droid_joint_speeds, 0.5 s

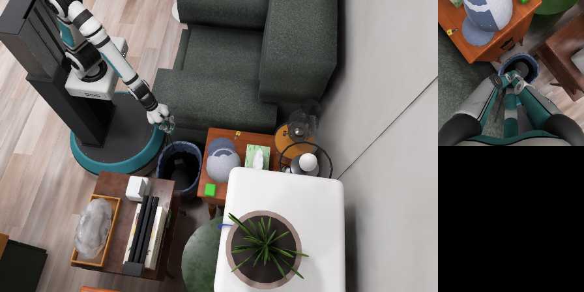R joints 28 7 140 12 3 143, 467 -215 746, 44 -23 -87, -89 0 -46, 0, tips 0 -7 148, 8 -4 151, 6 6 151, -3 4 150, -9 -5 147. Torso joints 472. Camera 791 -878 2089, -6 41 -91, 99 14 0

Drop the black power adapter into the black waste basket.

[-0.01, 0.11, 0.00, -0.08, -0.10, 0.06, 0.68, 0.000, 0.000, 0.000, 0.000, 0.000, 0.000, 0.000, 0.000, 0.000, 0.000, 0.000, 0.000, 0.000, 0.000, 0.000, 0.000]
